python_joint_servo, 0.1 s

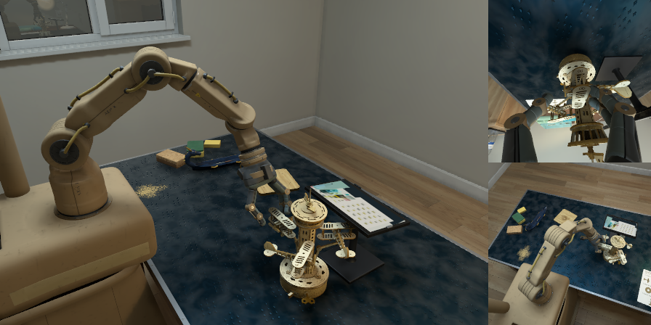R joints 19 45 88 -51 46 -5, 415 -220 905, 8 -45 -89, 100 7 6, 49, tips 0 -31 122, 10 31 123, -10 34 123. Torso joints 447. Camera -6 -786 1399, 47 76 -46, 85 -53 -1
arm.servo_j([0.334, 0.785, 1.536, -0.893, 0.807, -0.091])
arm.gripper.move(0.049)
arm.move_thumb(0.000, -0.031, 0.122)
arm.move_index(0.010, 0.031, 0.123)
arm.move_middle(-0.010, 0.034, 0.123)
torso.move(0.447)

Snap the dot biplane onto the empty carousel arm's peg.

arm.servo_j([0.336, 0.780, 1.546, -0.889, 0.802, -0.084])
arm.gripper.move(0.047)
arm.move_index(0.010, 0.030, 0.123)
arm.move_middle(-0.010, 0.030, 0.123)
